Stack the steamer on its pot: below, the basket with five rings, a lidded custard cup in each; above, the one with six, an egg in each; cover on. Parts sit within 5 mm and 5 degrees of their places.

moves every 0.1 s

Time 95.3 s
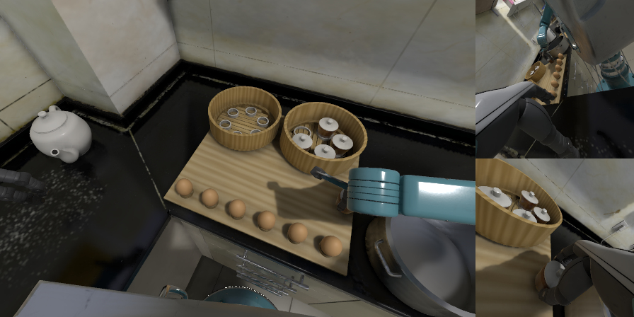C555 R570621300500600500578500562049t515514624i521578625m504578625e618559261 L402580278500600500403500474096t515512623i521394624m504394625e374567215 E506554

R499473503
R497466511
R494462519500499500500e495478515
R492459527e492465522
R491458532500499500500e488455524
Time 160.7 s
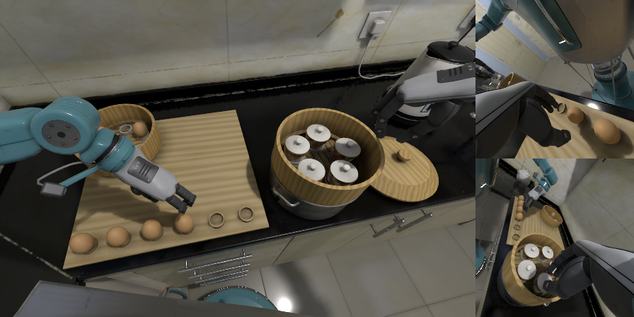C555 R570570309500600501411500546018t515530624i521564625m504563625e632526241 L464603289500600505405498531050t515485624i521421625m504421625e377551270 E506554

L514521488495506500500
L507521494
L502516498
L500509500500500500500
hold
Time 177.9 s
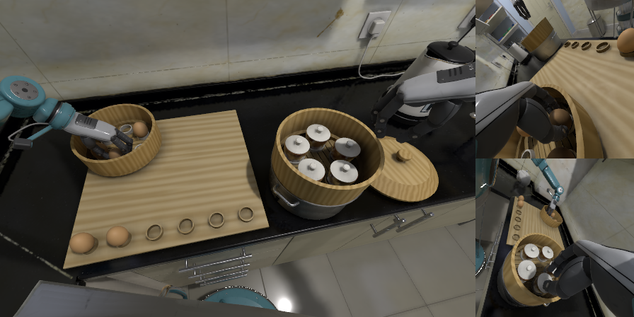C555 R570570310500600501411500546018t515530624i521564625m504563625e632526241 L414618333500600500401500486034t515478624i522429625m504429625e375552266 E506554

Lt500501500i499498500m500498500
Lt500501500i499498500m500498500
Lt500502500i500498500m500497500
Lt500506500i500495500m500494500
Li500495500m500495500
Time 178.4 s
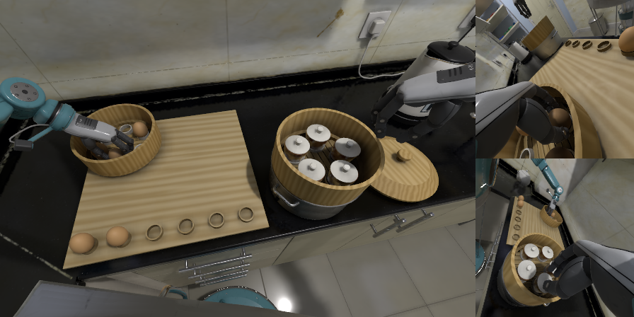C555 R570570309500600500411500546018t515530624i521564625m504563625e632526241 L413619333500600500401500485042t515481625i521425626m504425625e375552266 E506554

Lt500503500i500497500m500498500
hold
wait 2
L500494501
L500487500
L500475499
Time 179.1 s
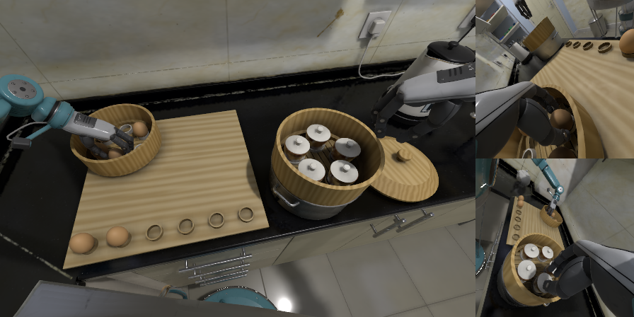C555 R570570309500600501411500546018t515530624i521564625m504563625e632526241 L414616333500600500401500485048t515485625i521422626m504422625e375551266 E506554

L501465497t500501500i500499500m500499500e494484495
L503462490500501500500
L506468479500503500500
L510481466499506500500
L514493455499509500500
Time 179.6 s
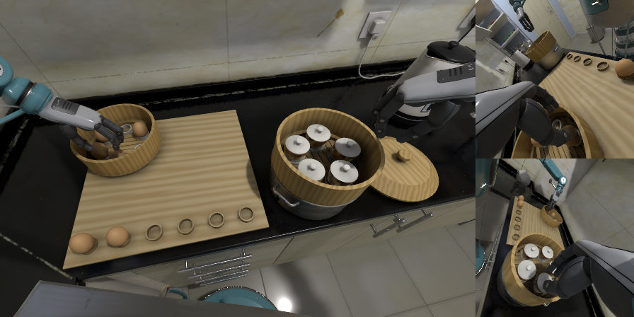C555 R570570309500600500411500546018t515530624i521564625m504563625e632526241 L416600325499600500401499489049t515485625i521421626m504422625e370543259 E506554

L516503449500510500500
L517507447500510499500
L517508446499510499500
L517507446499510499500
L517507447499510500500
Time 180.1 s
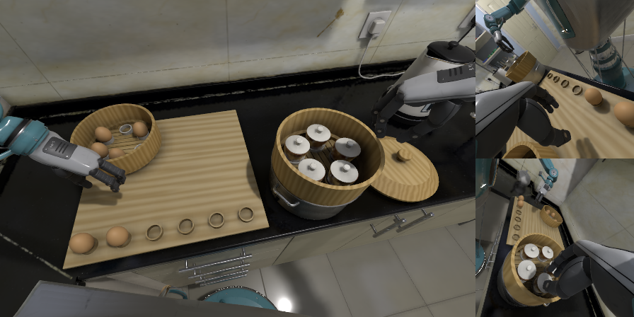C555 R570570309500600500411500546018t515530624i521564625m504563625e632526241 L424603300500600500400500505049t515485625i521421626m504422625e366536244 E506554

L516508449499510500500
L513512458500508500500
L510516470500506499500
L505517484
L502514493
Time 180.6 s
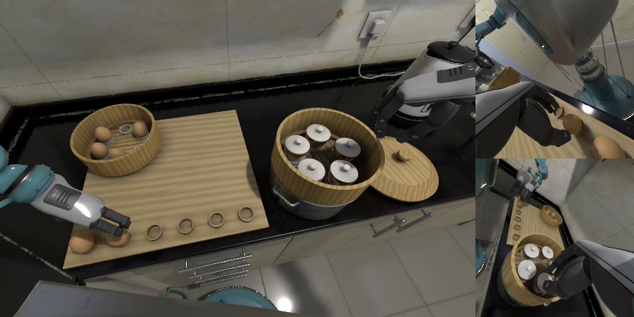C555 R570570309500600501411500546018t515530624i521564625m504563625e632526241 L431610278500600500402500519049t515485625i521421626m504422625e365532238 E506554

L501508498
L500503500
hold
hold
hold
L500504500
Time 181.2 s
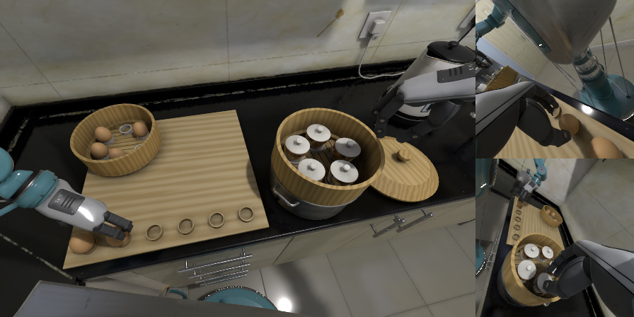C555 R570570309500600501411500546018t515530624i521564625m504563625e632526241 L431612278500600500402500519049t515485625i521421626m504422625e365533239 E506554

L500509500
L500514499
L499516500t500497500i500503500m500503500
L499515500t500495500m500501500
L500511500t500497500i500502500m500502500
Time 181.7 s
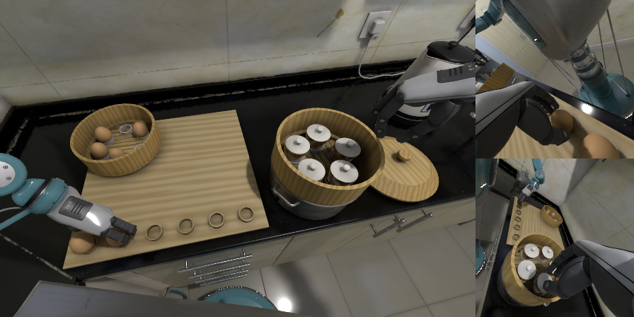C555 R570570309500600501411500546018t515530624i521564625m504563625e632526241 L431619278500600500402500519044t515482625i521423626m504423625e365535241 E506554

L500506500t500495499i500503499
Lt500500499i500501500
Lt500501500
Lt500499500i500502500m500502500
Lt500496500i500505500m500505500
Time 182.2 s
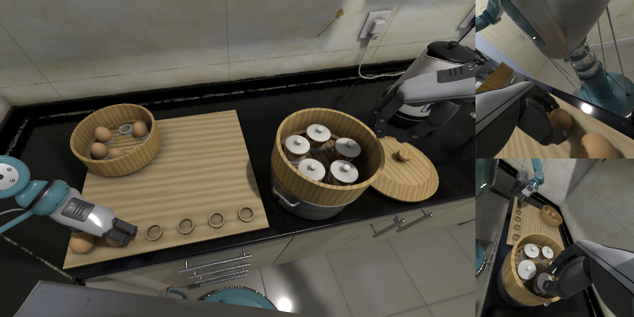C555 R570570309500600501411500546018t515530624i521564625m504563625e632526241 L431620278500600500402500519041t515481624i521426625m504425625e365536242 E506554

Li500505500
Lt500496500i500505500m500505500
Lt500501500i500499500m500502500
Lt500495499i500504499
Lt501489498i499508498m500502499
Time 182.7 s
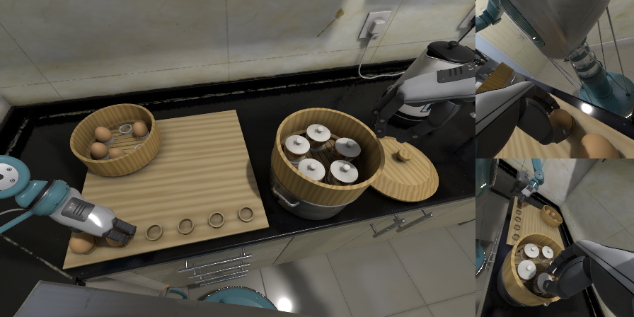C555 R570570309500600501411500546018t515530624i521564625m504563625e632526241 L431620278500600500402500519035t515479624i521429625m504429625e365536242 E506554

Lt501486498i499509498m501503499
hold
Lt501487497i500510498m500505498
Lt501487497m500505499
hold
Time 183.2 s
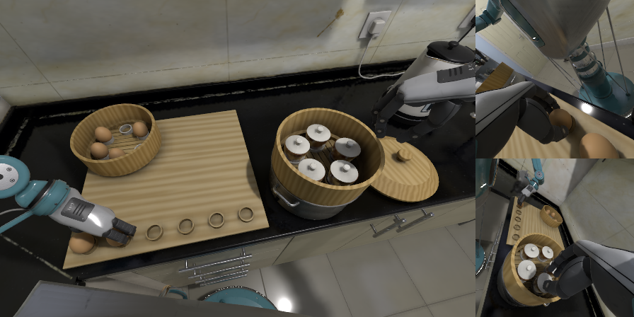C555 R570570309500600501411500546018t515530624i521564625m504563625e632526241 L431620278500600500402500519033t515477624i522429625m504429625e365536242 E506554

Lt501486497
Li499510498
L500498500t501485497
L500494500i499511498
L500487501
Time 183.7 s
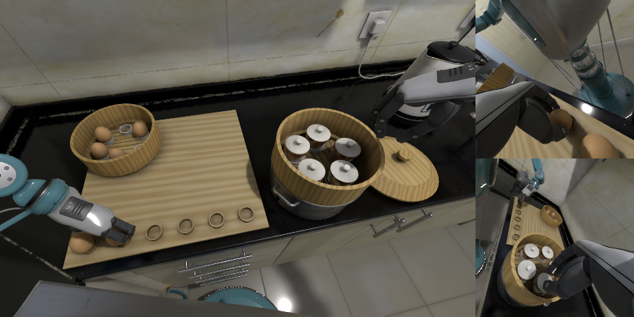C555 R570570309500600501411500546018t515530624i521564625m504563625e632526241 L431618278500600500402500519033t515477624i521429625m504429625e365535241 E506554

L500481502
L499479509500495500500
L499482517500488500500
L498486525500483500500
L498488529500482500500
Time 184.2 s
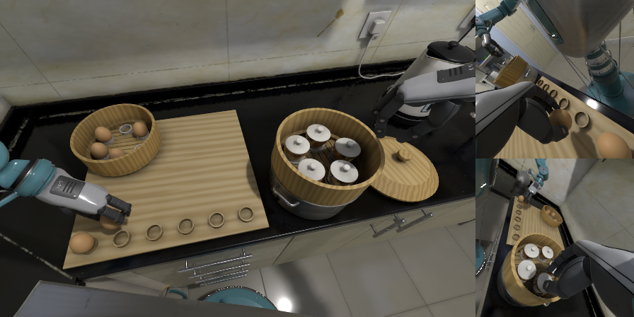C555 R570570309500600501411500546018t515530624i521564625m504563625e632526241 L430609286500600500400500502033t515477624i521430626m504429625e365532239 E506554

L499489530500481500500
L499489530500481500500
L498489529500481500500
L498489530500481500500
L498489530500481500500
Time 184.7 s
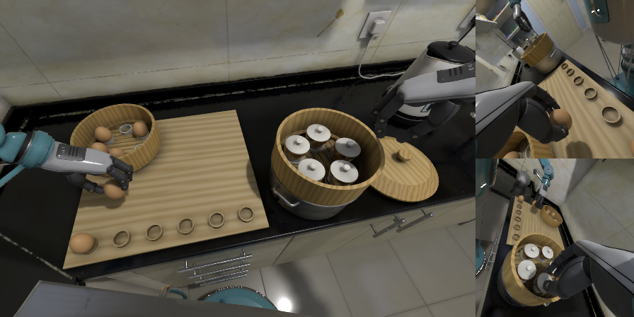C555 R570570309500600501411500546018t515530624i521564625m504563625e632526241 L429603301500600499405500468033t515477624i521430626m504429625e365534242 E506554

L498489530501481500500
L498489529501481500500
L498489529500481500500
L498489530500481500500
L499490529500481500500
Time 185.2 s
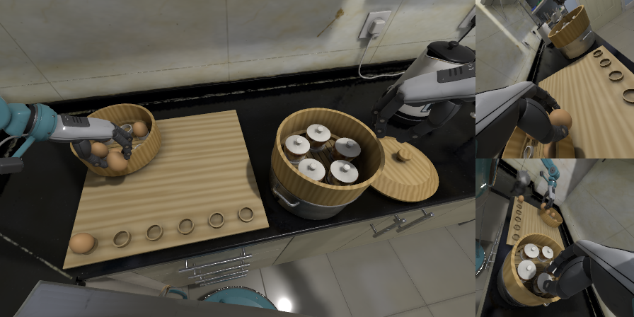C555 R570570309500600501411500546018t515530624i521564625m504563625e632526241 L428598317500600499421499438033t515477624i521430626m504429625e366537246 E506554

L498491529501481500500
L498493529501481500500
L498495530500481500500e505506518
L499497530500481500500e506507519
L498498529501481500500
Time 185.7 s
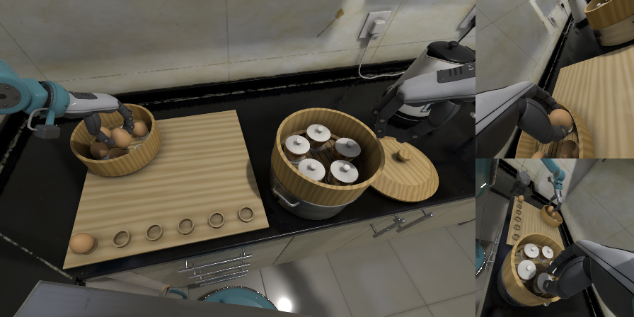C555 R570570309500600501411500546018t515530624i521564625m504563625e632526241 L427595332500600500447500415033t515477624i521430626m504429625e369541255 E506554

L498502526500481500500t502485496m500505498
L499504524500482500500
L499508521500484500500
L499516516501489500500
L499524511
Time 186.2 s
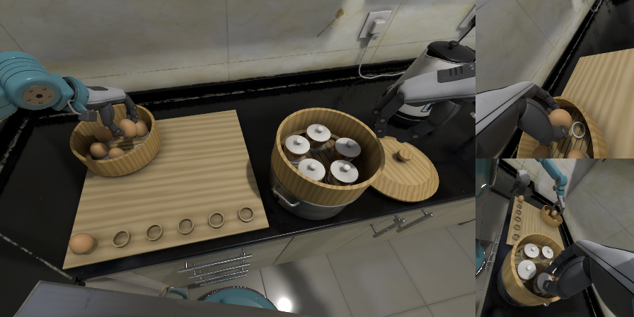C555 R570570309500600501411500546018t515530624i521564625m504563625e632526241 L426600343500600500471500404033t515477624i521430626m504429625e373546263 E506554

L499529506500499500500
L500530502
L500526500
L500517500
L500509500
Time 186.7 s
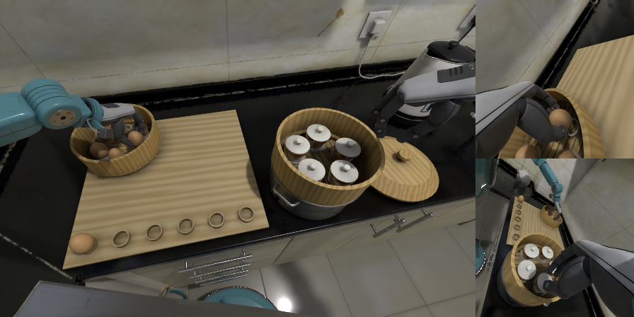C555 R570570309500600501411500546018t515530624i521564625m504563625e632526241 L426612344500600500471500404033t515477624i521430626m504429625e374551265 E506554

hold
hold
L500500500
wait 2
L500503499
L499506499501500500500
L499507500
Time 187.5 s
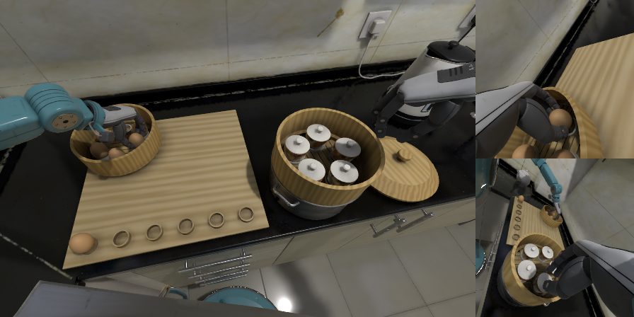C555 R570570309500600501411500546018t515530624i521564625m504563625e632526241 L426614344500600500471500404033t515477624i521430626m504429625e374551265 E506554

L499507500500501500500
L500507500500507500500
L500507500500513500500
L499505500500516500500
L499504500500516500500t501488498i500508498m500503499
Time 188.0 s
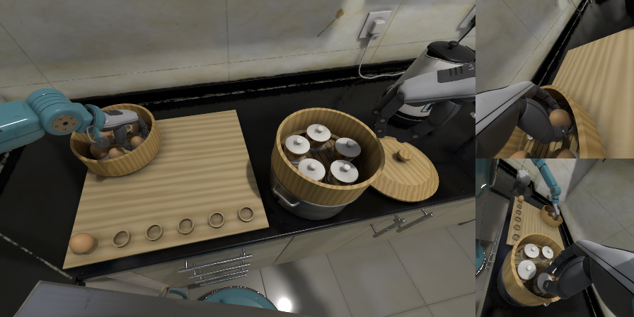C555 R570570309500600501411500546018t515530624i521564625m504563625e632526241 L426617344500600500459500409033t516478624i521430626m504430625e374552265 E506554

L499504501500511500500t500496499i500502499m500501500
L500503501t499500500i500499500m500499500
Lt499500500i500498500m500498500
Lt499501500i500498500m500497500
Lt499501500i500497500m500497500
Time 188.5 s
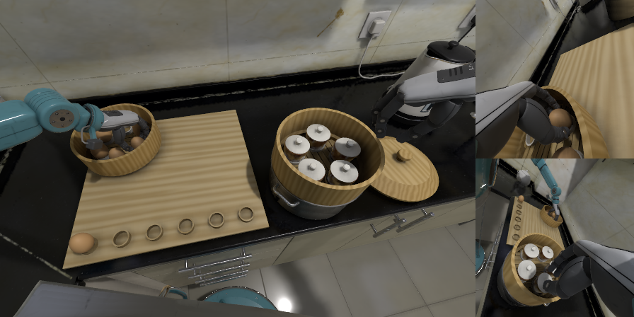C555 R570570309500600501411500546018t515530624i521564625m504563625e632526241 L426618344500600500448500415038t516480624i521428625m504428625e375552265 E506554

L500501500t499504500i500493500m500494500
Lt498505500i500495500
Lm500497501
Lt499501500
hold
hold
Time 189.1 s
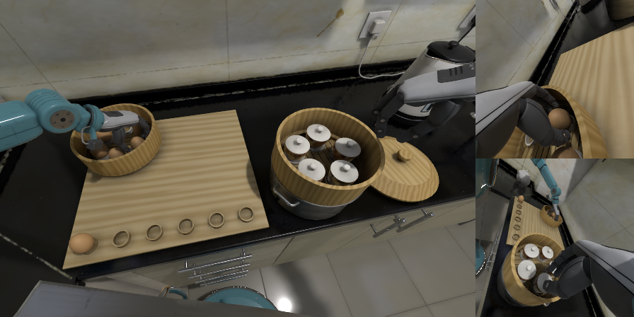C555 R570570309500600501411500546018t515530624i521564625m504563625e632526241 L426618344500600500448500415048t515485624i521422625m504422626e375552265 E506554

L500495500
L500488500
L500476499
L499468495t500501500i500499500m501499500
L497467485500504500500
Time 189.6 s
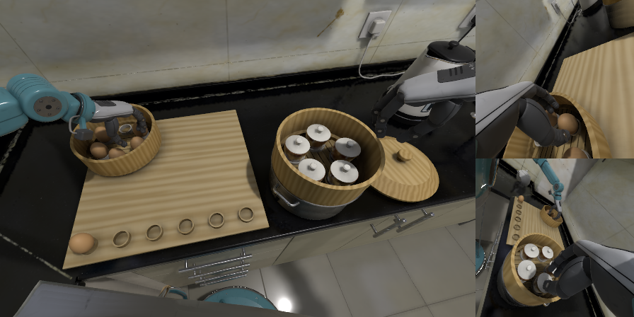C555 R570570309500600501411500546018t515530624i521564625m504563625e632526241 L426610343500600501448500415048t515485624i521422625m504422626e373549264 E506554

L495473474500508500500
L492484461500512500500
L491494452499514500500
L490500447499515500500
L490503446500516500500
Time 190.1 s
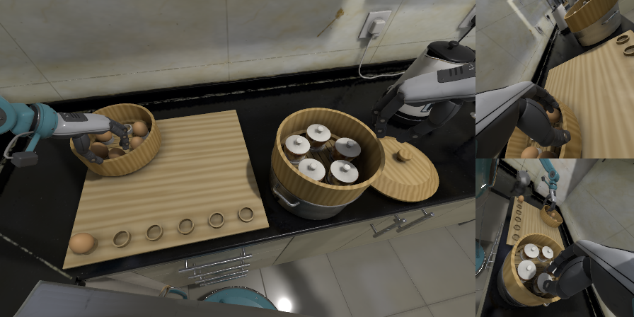C555 R570570309500600500411500546018t515530624i521564625m504563625e632526241 L421602320500600501430500429049t515485624i521421625m505422626e366538247 E506554

L489506446500516500500
L489507446499516500500e497478462
L489508447499516500500
L490508447499515499500
L490509447499515500500
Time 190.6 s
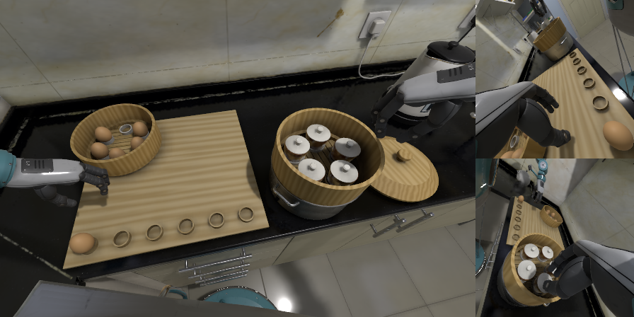C555 R570570309500600500411500546018t515530624i521564625m504563625e632526241 L416606292500600501413500451049t515485624i521421625m505421626e365526228 E506554

L490509449499515500500
L491509457499514500500
L493508466500511500500
L496510480500506500500
L498511490
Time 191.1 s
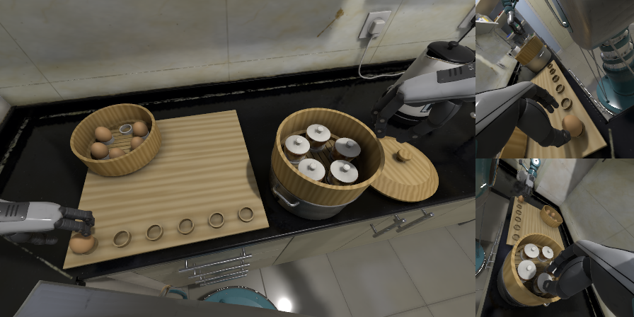C555 R570570310500600501411500546018t515530624i521564625m504563625e632526241 L413610275500600501406501467049t515485624i521421625m505421626e368521216 E506554

L499507497499501501500
hold
L500500500
hold
hold
L500504500
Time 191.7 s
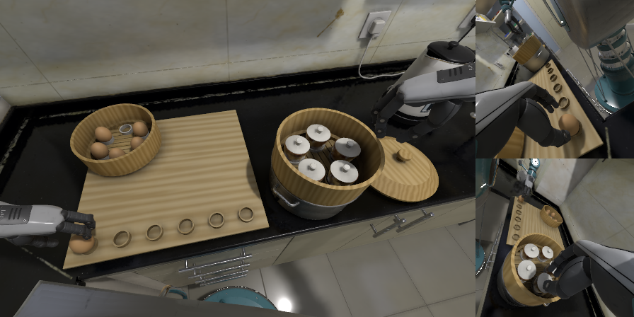C555 R570570309500600501411500546018t515530624i521564625m504563625e632526241 L413612274500600500405500468049t515485624i521421625m505421626e367521217 E506554

L500509500
L500514499
L500516499t500497500i500503500m500503500
L500514500t501495500m500502500
L500511500t500498500i500502500m500502500
